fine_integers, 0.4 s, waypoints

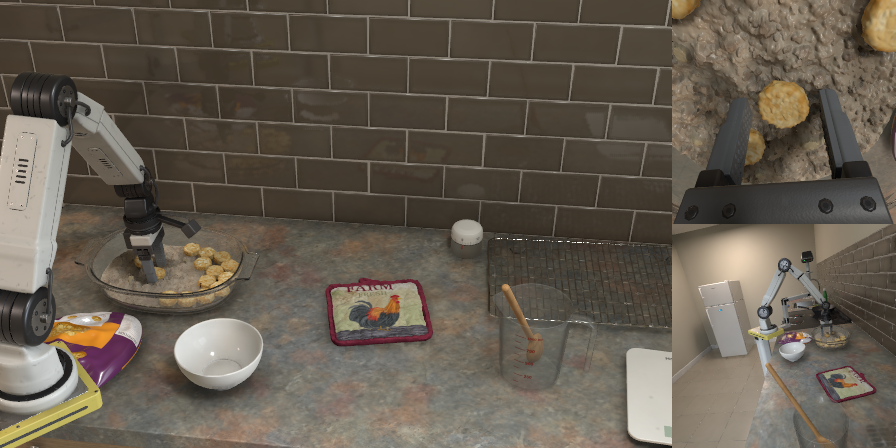R 433 234 965, 7 -8 -99, -71 -70 1, 45. Camera -150 -1204 2045, 48 69 -55, 81 -59 -2
43304,23442,96495,28557,-11918,1427,4487

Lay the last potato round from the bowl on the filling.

42422,22758,102995,29120,-12217,1720,5487
